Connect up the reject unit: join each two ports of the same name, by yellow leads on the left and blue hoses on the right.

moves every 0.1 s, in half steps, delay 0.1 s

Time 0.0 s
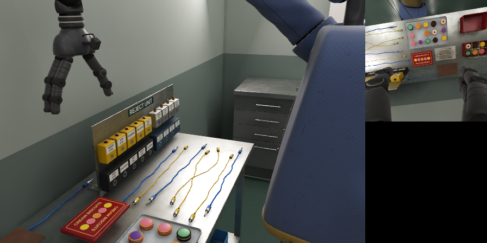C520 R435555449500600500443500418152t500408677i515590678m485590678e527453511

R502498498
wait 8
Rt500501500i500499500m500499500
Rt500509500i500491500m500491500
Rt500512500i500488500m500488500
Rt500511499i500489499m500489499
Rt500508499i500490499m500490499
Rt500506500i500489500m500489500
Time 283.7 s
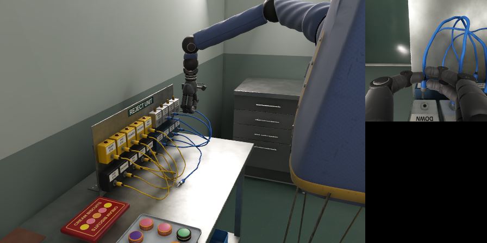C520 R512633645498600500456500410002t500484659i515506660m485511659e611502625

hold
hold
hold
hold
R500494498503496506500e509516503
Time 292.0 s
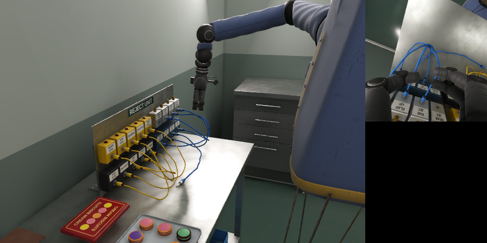C520 R521618613489599501497501400024t500476658i515523660m485523660e634506626

R510498379499456494500
R507504382499456494500
R500514381497456496500e447492500
R497526383497456496500e433492498
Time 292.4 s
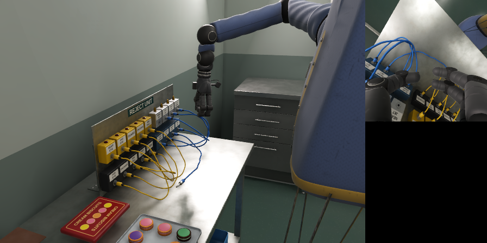C520 R523618588492600499529501404024t500476658i515523660m485523660e627504626

R489536388499458496500e417494496
R486548391499456496500e404500492
R482554395500456498500e401506488
R481556402500458498500
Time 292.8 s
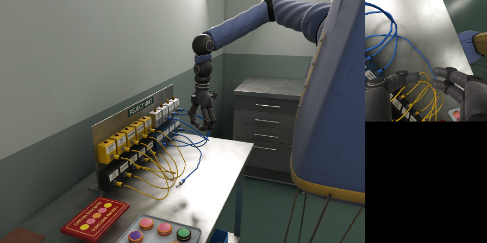C520 R520627564496600497558500418024t500476658i515523660m485523660e608501624

R482558404500460498500
R480560404500460500500
R475564413502464500500e392534469
R467570426502470500500e396538465
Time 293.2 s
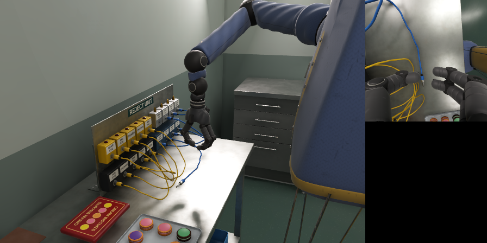C520 R515641544498600497580500439024t500476658i515523660m485523660e583505620

R456572452500480500500e416542468
R454570475498490500500e442544476
R458558492498496502500
R470544500
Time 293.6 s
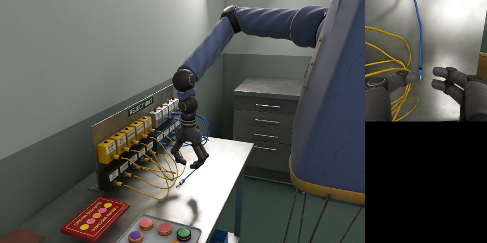C520 R506657535500600498587499450024t500476658i515523660m485523660e562513612

R480522503
R490510501
hold
R499498496
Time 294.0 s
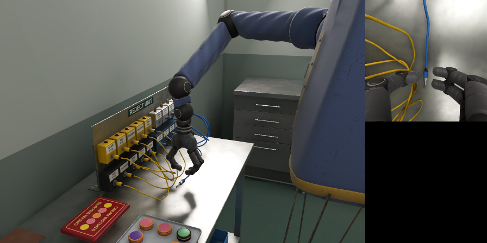C520 R502662536499600497587500451024t500476658i515523660m485523660e558518610

hold
hold
R502516498
R504534497500502500500
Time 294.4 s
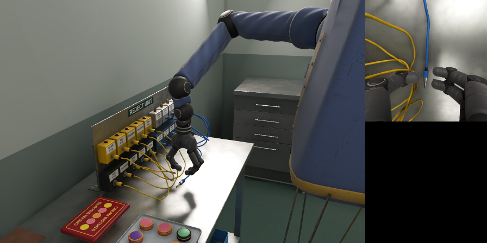C520 R501662536498600497587500451024t500476658i515523660m485523660e558518610

R504540497
R502534498
R501530496
R502524498t500500501e506532501
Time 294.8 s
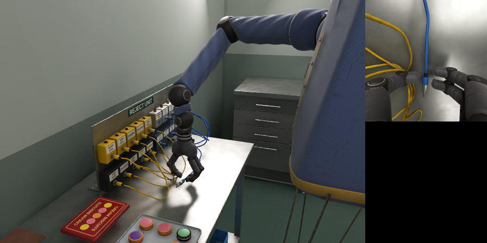C520 R502671536499600497586500450024t500476658i515523660m485523660e557524609

R502514498
R504504497500502500500
hold
hold
